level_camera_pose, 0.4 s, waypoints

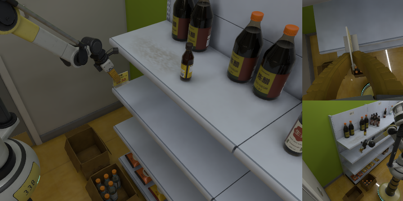R -176 808 1025, 33 91 23, 57 0 -82, 0. Camera 1946, 0 68 73, 100 0 0
R456702506533591523557500418000

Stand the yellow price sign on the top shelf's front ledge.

R459669491533591523557500418000
